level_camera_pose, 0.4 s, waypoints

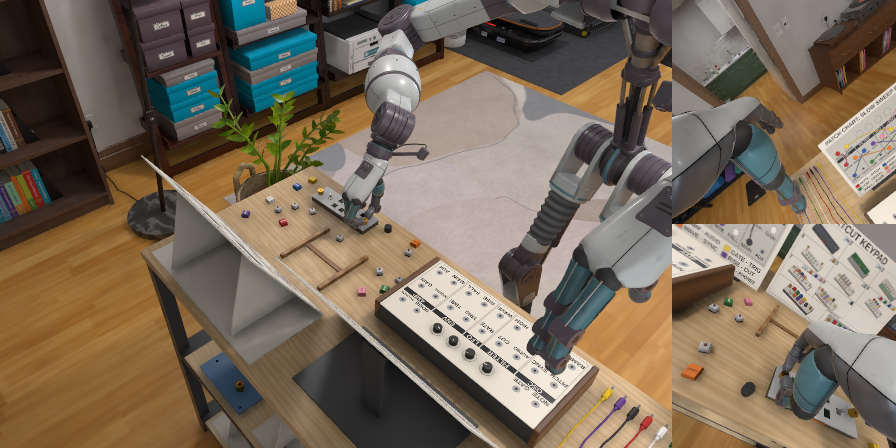R 59 911 1050, 2 100 0, -75 1 -66, 1, tips 23 43 132, 27 73 136, 9 56 78. L 262 453 369, 0 100 0, 86 0 52, 119, tips 22 14 152, 30 -130 154, 6 -130 154. Base. Camera 936, -1 66 75, 100 1 0
R515728512502600500425501434001t500500500i500500500m500500500 L566613342500600500586500552119t500500500i500500500m500500500 B500500500

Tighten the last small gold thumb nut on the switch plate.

R515728513500600500400500497001t502505498i501495497 B500501500
